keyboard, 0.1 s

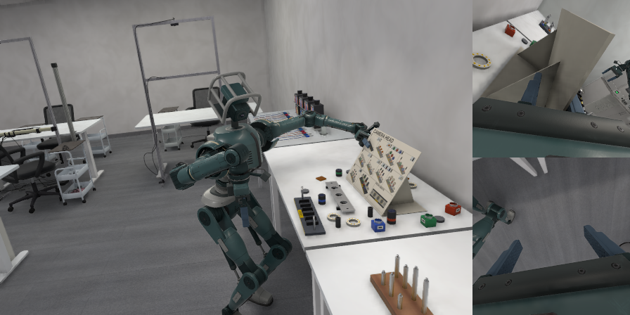R -31 537 1001, 1 100 1, 5 1 -100, 110. L 622 568 1625, -7 17 -98, -86 -51 -3, 35. Base. Camera 747, -3 32 95, 99 11 0

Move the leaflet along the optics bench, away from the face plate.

L> f1 s3
